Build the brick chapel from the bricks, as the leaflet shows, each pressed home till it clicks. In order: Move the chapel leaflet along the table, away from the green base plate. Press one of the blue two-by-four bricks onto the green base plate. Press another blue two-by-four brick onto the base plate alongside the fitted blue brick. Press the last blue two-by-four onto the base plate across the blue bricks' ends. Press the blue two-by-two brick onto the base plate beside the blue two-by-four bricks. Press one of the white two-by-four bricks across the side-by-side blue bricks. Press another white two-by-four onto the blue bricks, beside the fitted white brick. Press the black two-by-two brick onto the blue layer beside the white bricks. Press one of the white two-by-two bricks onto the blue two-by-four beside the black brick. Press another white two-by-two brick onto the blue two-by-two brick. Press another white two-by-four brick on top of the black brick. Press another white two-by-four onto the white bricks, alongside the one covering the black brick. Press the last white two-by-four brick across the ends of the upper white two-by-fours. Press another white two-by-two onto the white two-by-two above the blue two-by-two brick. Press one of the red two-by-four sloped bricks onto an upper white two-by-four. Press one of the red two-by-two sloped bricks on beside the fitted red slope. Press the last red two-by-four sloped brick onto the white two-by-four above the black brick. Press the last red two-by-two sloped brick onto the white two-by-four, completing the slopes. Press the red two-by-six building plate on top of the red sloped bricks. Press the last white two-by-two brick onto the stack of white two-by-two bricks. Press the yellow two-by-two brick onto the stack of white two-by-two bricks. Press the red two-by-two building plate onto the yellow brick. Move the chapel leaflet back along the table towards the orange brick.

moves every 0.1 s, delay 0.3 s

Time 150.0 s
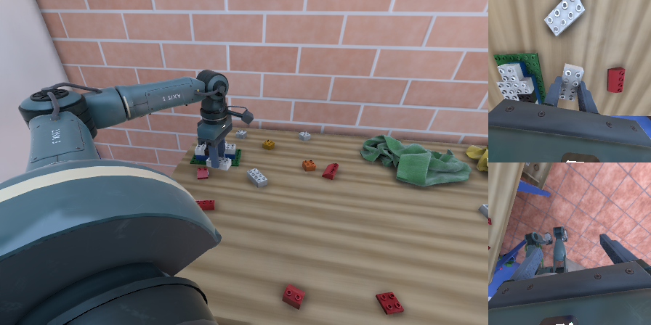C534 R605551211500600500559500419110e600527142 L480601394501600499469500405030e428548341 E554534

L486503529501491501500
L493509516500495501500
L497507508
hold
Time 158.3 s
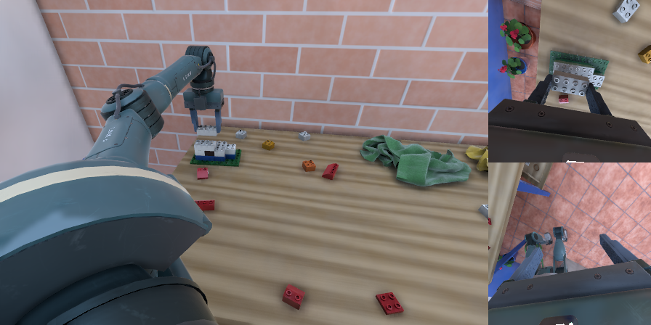C534 R605551211500600500559500419110e600527142 L471595423501600501599499488062e450551352 E554534

hold
L500501500
L500503500
L500507500
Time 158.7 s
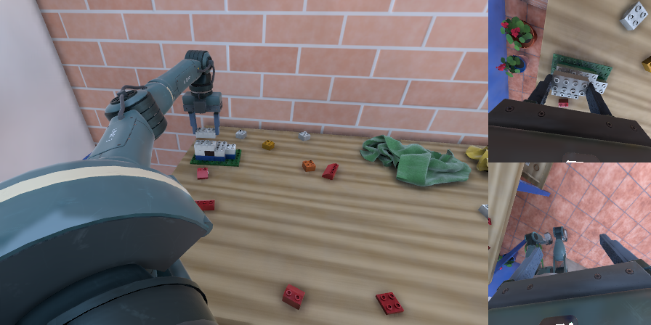C534 R605551211500600500559500419110e600527142 L470597424501600500600499490062e451551352 E554534

L500511500
L500511499
L500508499
L500506499
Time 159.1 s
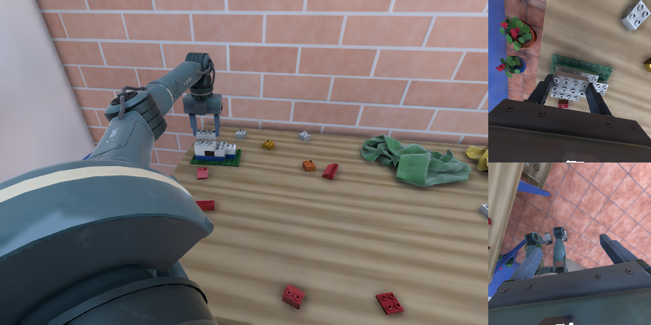C534 R605551211500600500559500419110e600527142 L470600424501600500600499490062e451552352 E554534

L500504500
L500503500
L501503500
L500506500
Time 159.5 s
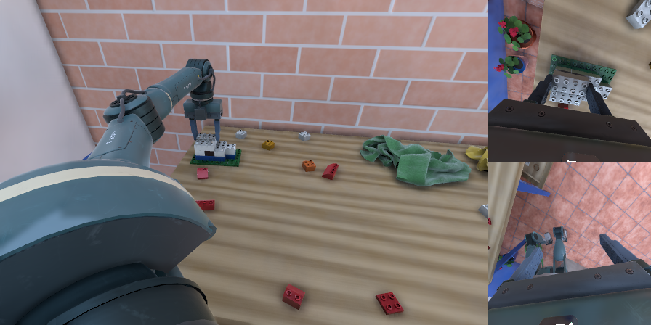C534 R605551211500600500559500419110e600527142 L470602424501600500600499490062e450553351 E554534

L500509500
L500514500500500501500
L500518500
L500516500
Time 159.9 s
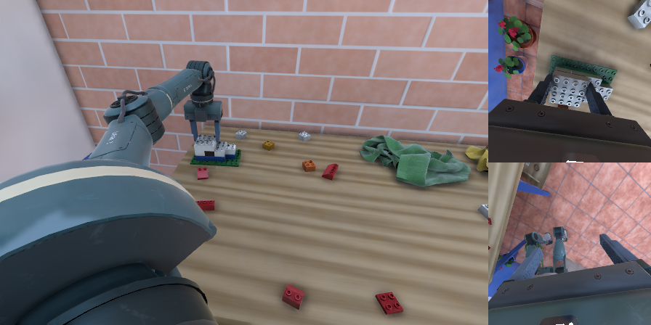C534 R605551211500600500559500419110e600527143 L470603424501600501600499490062e450554352 E554534

hold
L500509500
L500502500
L500501500
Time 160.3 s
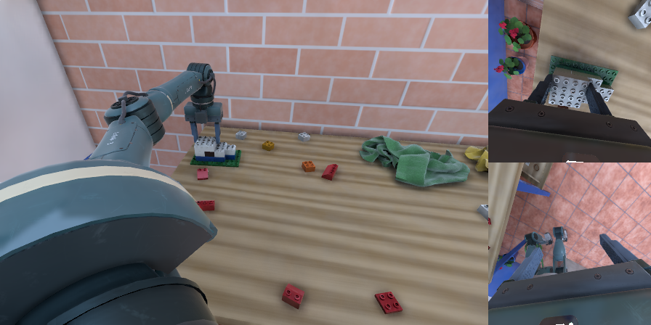C534 R605552211500600500559500419110e600527143 L470604425500600502600500490062e450554352 E554534

hold
hold
hold
L500501500500500500510
L500501500500500500509
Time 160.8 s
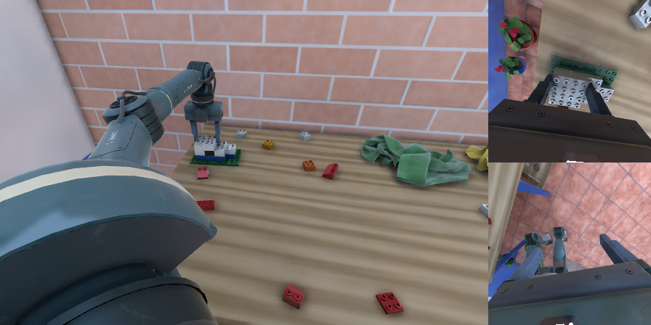C534 R605551211500600500559500419110e600527143 L470604424500600501600500490062e449554351 E554534

hold
hold
L500497500
L502487499
L506477497
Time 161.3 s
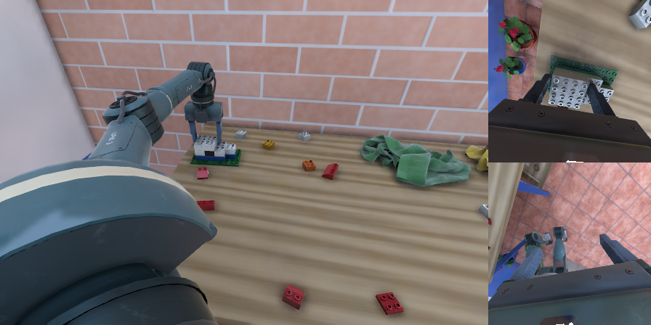C534 R605551211500600500559500419110e600527142 L470604424500600501600500490071e449554351 E554534

L520478490
L534485483
L541492479
L543495478
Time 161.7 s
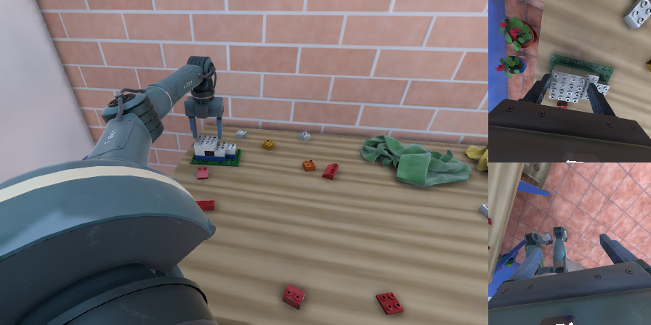C534 R605551211500600500559500419110e600527142 L472597423500600501600500490071e449552351 E554534

L544496478
L543496479
L539496480e511499503
L536497482e512498503
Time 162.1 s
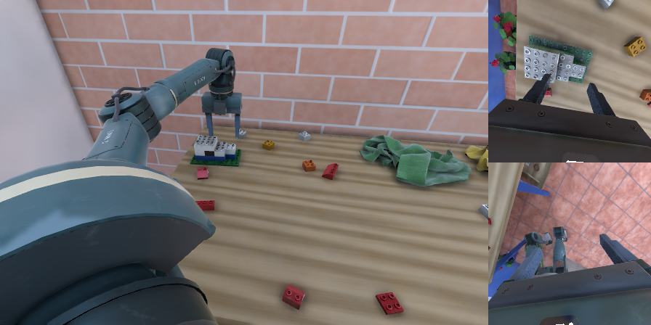C534 R605551211500600500559500419110e600527142 L488594415500600502600500490071e449552351 E554534

L527497486499500499500
L519498490
L509499496
L503500499
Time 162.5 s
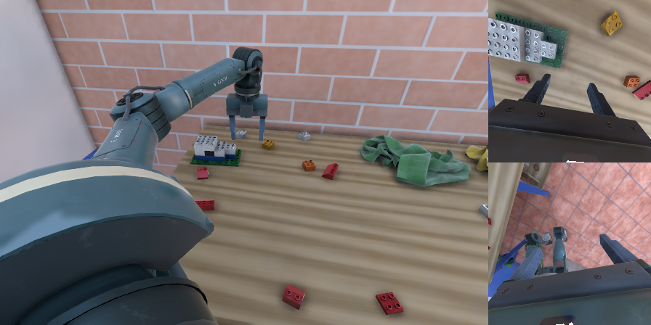C534 R605551211500600500559500419110e600527143 L507592405500600501600500490071e455552353 E554534

hold
hold
B500500495
B500499481
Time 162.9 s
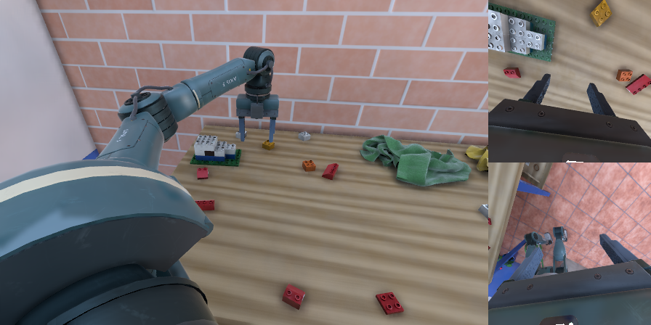C534 R605551211500600500559500419110e600527142 L510592403501600501600499490071e456553353 E554534

B500498463
B500497449
B500497444
B500498448
B500498460
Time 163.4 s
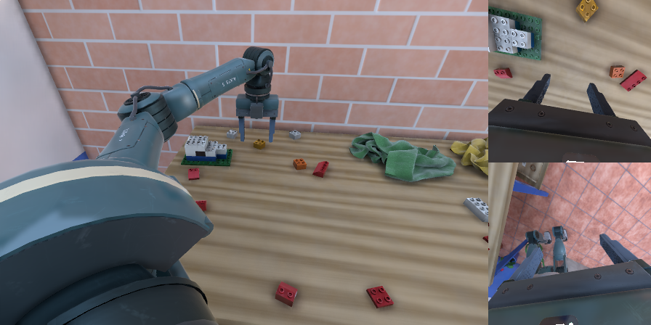C534 R605551211500600500559500419110e598527140 L510592403501600501600499490071e459553353 E554534

B500499478
B501500488
B505501480
B510501463
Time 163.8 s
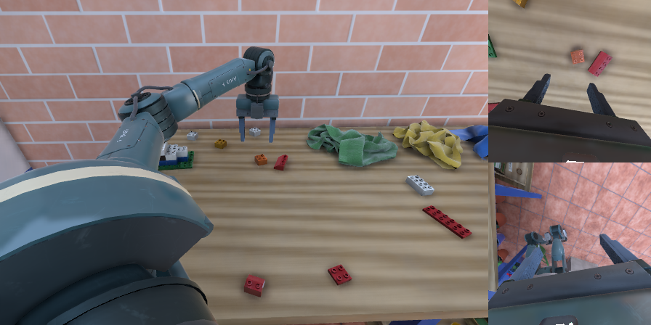C534 R605551211500600500559500419110e600527142 L510592403501600501600499490071e456553353 E554534

B513501449
B514501444
B513501449
B510501462
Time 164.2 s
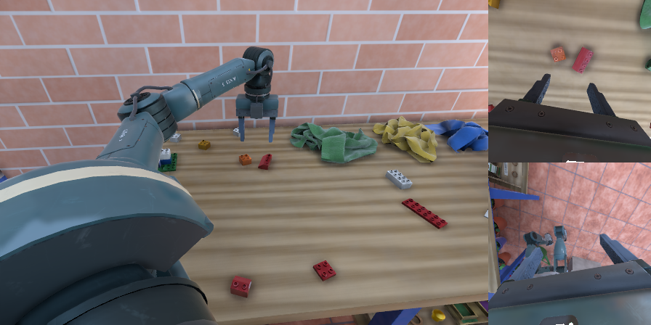C534 R605551211500600500559500419110e599527141 L510592403501600501600499490071e459553354 E554534

B505500482
hold
hold
hold
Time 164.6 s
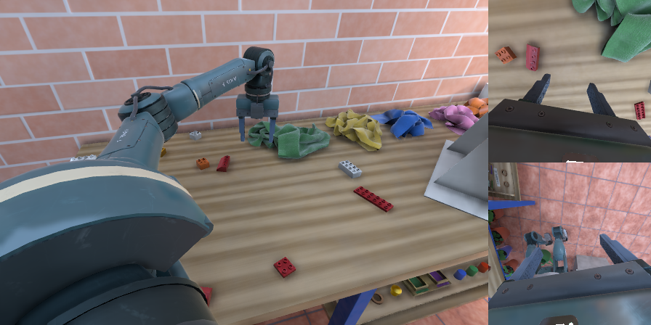C534 R605551211500600500559500419110e600527142 L510592403501600501600500490071e456553353 E554534

hold
L514502500502506500508
L527505499504512500500
L536507498505516499500
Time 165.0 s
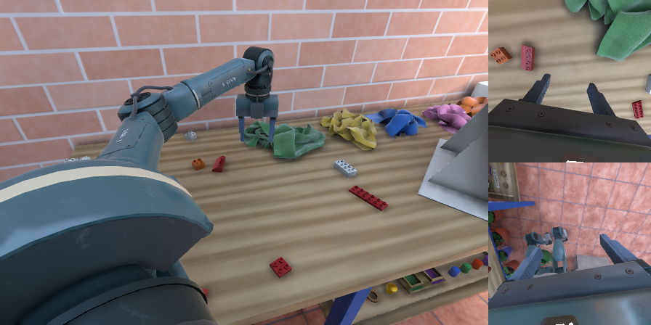C534 R605551211500600500559500419110e600527142 L510592403501600501600499490071e456553353 E554534

L538507498505517498500
L538507499505517498500
L539507499505518498500
L539506498505518498500
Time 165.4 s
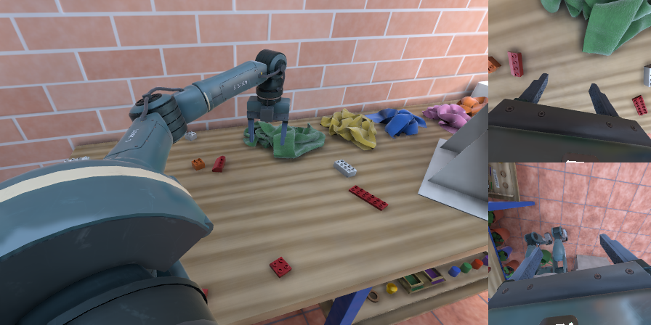C534 R605551211500600500559500419110e600527143 L522594403502600506596499472079e464554354 E554534

L539506498505517497500
L539507498505517496500
L539507498505517496500
L539507498505517496500
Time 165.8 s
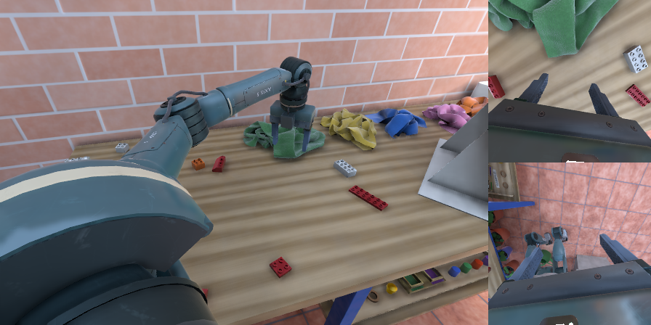C534 R605551211500600500559500419110e600527142 L537596402507599511587500450079e472555354 E554534

L539506498504517496500
L539506498504517496500
L539507497504517496500
L539508497503517495500
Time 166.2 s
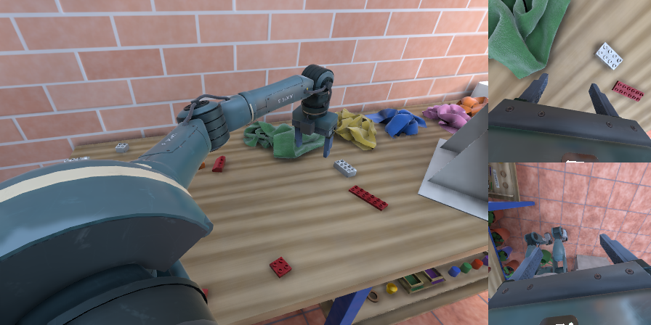C534 R605551211500600500559500419110e600527142 L554599401516598515571500430079e482557353 E554534

L537509497503516495500
L526511498502513496500
L515513499501509497500
L506509500501504498500
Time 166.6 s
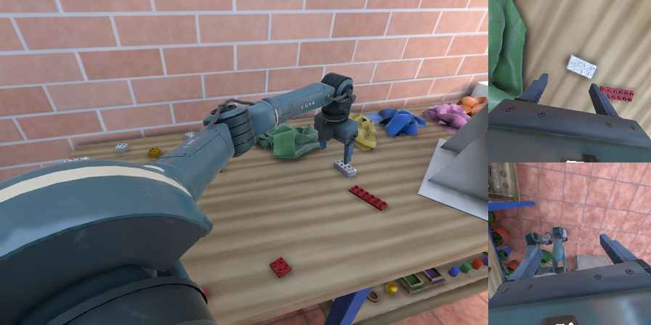C534 R605551211500600500559500419110e600527142 L571603400525596515550500413079e495557350 E554534

hold
hold
hold
hold
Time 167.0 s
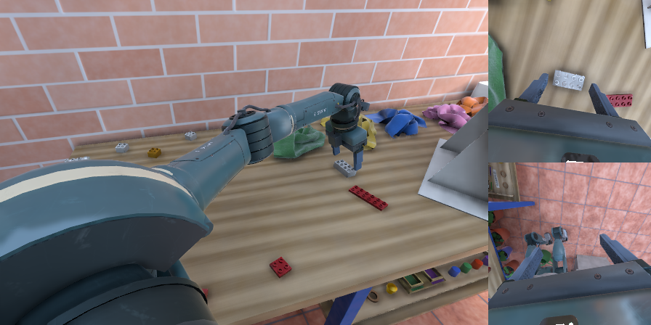C534 R605551211500600500559500419110e600527142 L579607399532594513537500407079e502559347 E554534

hold
L499500500
hold
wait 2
L500508500
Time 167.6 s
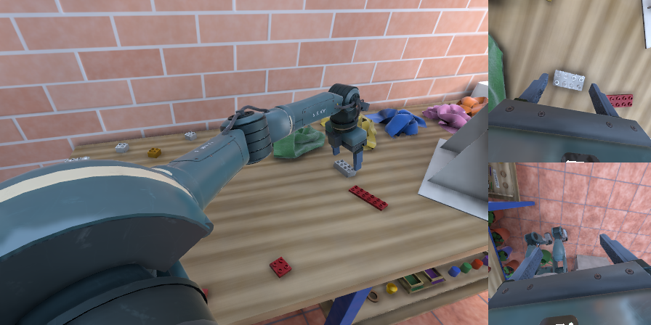C534 R605551211500600500559500419110e600527142 L579607399532594513538500407079e501559347 E554534

L501515500500501500500
L501517500
L501513500
L500508500
hold
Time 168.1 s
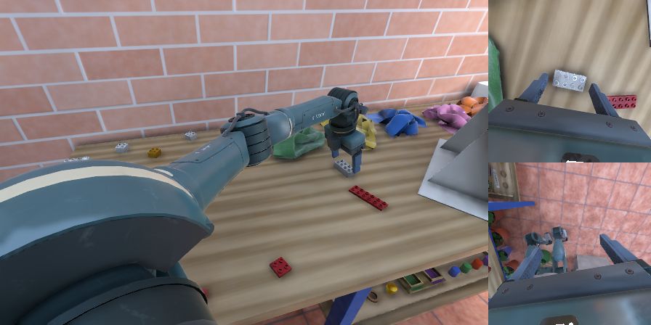C534 R605551211500600500559500419110e600527142 L579611399532594513537500407079e502561347 E554534

hold
L500500500500500500460
L500500500500500500460
L500500500500500500460
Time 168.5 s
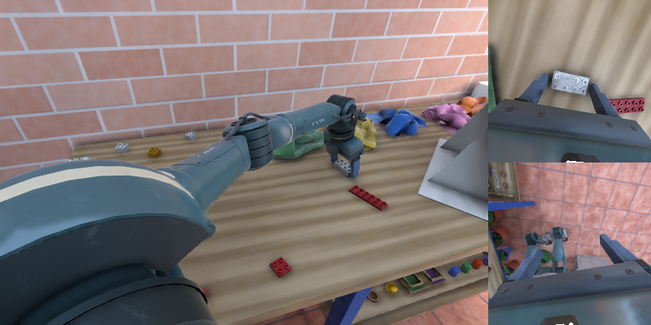C534 R605551211500600500559500419110e600527142 L579614399532594513537500407079e502562346 E554534

L500499500500500500460
L500500500500500500460
L500500500500500500490
L500500500500500500490
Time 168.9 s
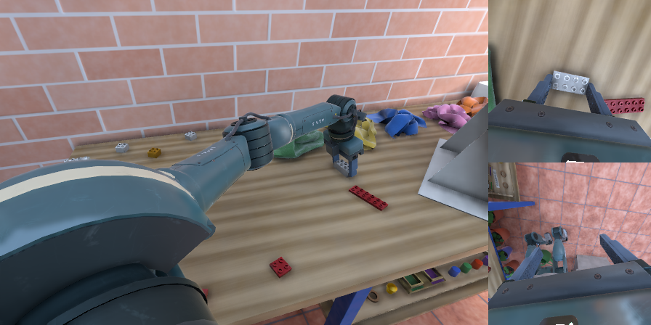C534 R605551211500600500559500419110e600527142 L579614399532594512537500407063e502562346 E554534

L500500500500500500490
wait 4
L489489499
L475480499
L459482499
L450490498
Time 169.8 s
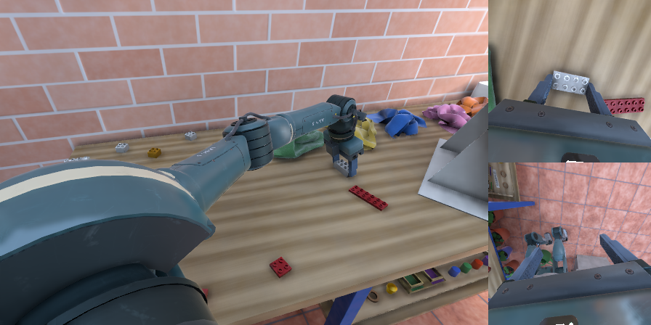C534 R605551211500600500559500419110e600527142 L579614399532594512537500407062e502562346 E554534

L446494497499501500500
L445494497
L445495497
L445495498
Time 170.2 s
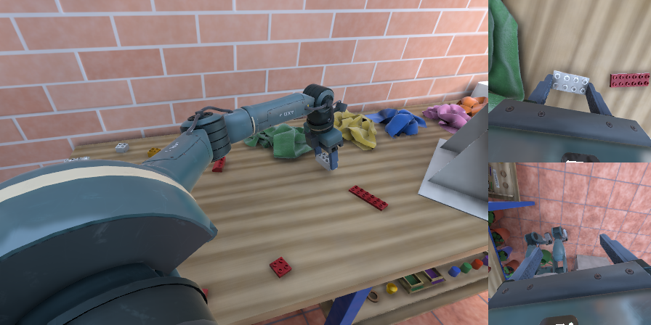C534 R605551211500600500559500419110e600527142 L557607398532594513536500407062e475562353 E554534

L444494498
L445494498500501500500
L445494498
L445494498
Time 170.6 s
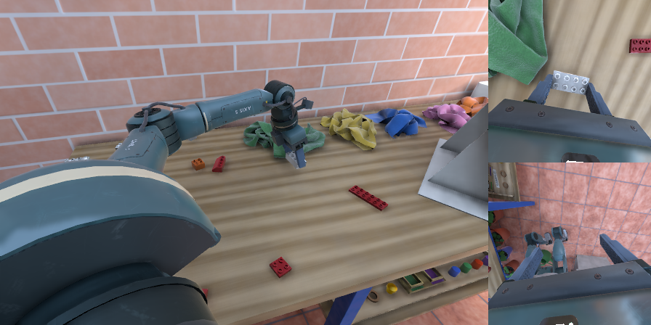C534 R605551211500600500559500419110e600527142 L536605397532594512536500407062e457560352 E554534

L446494498
L446494497
L445495497
L445494498500501501500
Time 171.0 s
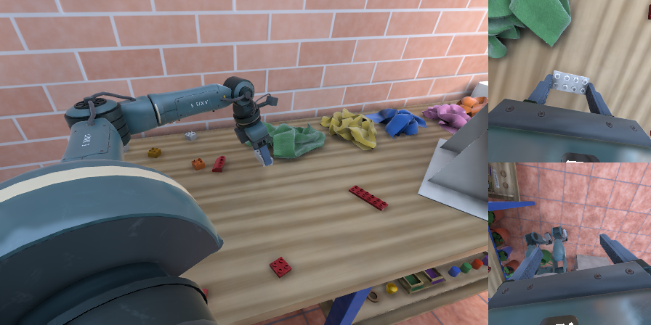C534 R605551211500600500559500419110e600527142 L509602396532594512535500406062e432550344 E554534

L446494498e473481475
L446495497e475485474
L445494498
L445494498
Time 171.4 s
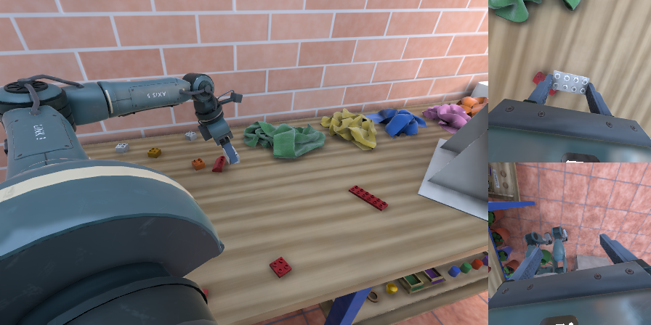C534 R605551211500600500559500419110e600527142 L485600395532594512535500406062e418540333 E554534

L445494498500501500500
L446494498
L445495497
L445495497e489499483
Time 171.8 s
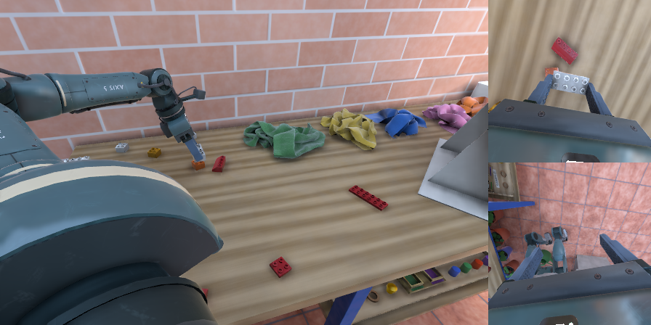C534 R605551211500600500559500419110e600527143 L461597394532594511534500406062e409535322 E554534

L445494497e491502487
L446495497e493502489
L446495497500501501500
L446494497
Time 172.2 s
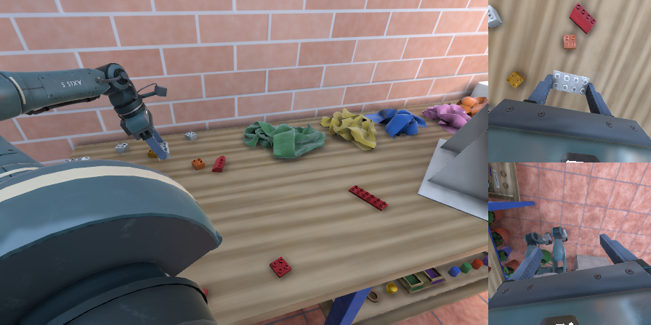C534 R605551211500600500559500419110e600527143 L440595393532594511534500406062e405534316 E554534

L445494497
L446495497
L451498498
L457500498
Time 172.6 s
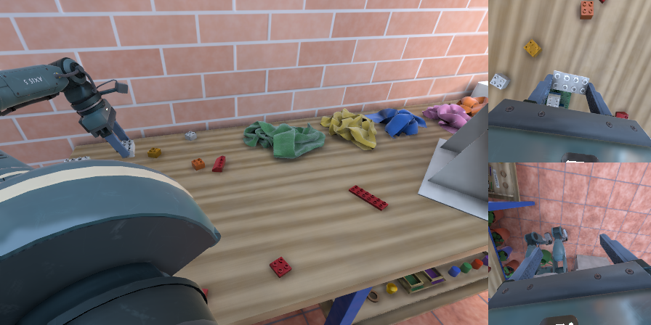C534 R605551211500600500559500419110e600527142 L416593392532594511533500406062e403534311 E554534

L472505499
L486509499
L495507500
hold
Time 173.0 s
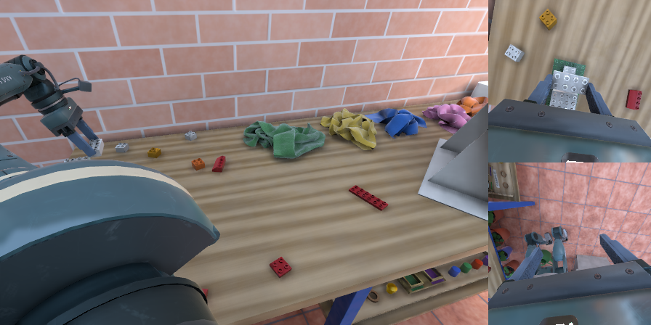C534 R605551211500600500559500419110e600527142 L395593391532594511533499406062e404537315 E554534

hold
hold
L501502498499500500500
L501505496498500499500
L500510497
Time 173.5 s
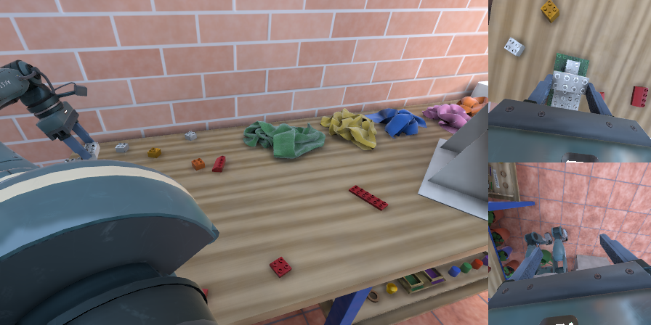C534 R605551211500600500559500419110e600527142 L394594391532594511533500406062e404538315 E554534

L500515499
L499516499
L499513499
L499509500
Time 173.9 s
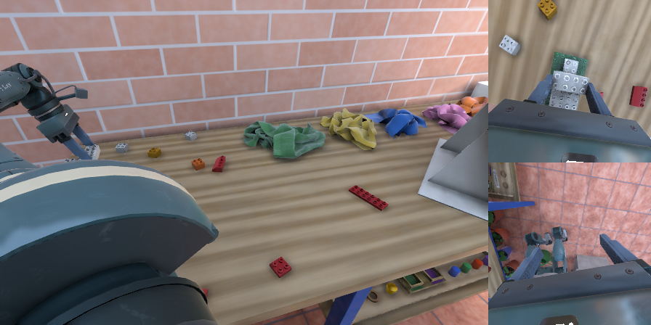C534 R605551211500600500559500419110e600527143 L394598390533594509533498406062e404540316 E554534

L500505500
L500503500
L500503500
L500506500500500501500
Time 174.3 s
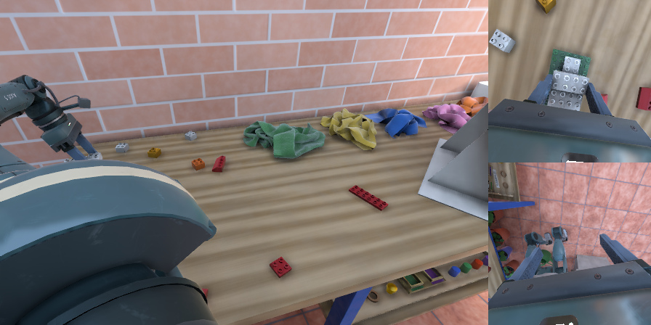C534 R605551211500600500559500419110e600527143 L394603390533594509533498406062e404541316 E554534

L500510500
L501514500499500502500
L501517500498500502500
L501516500
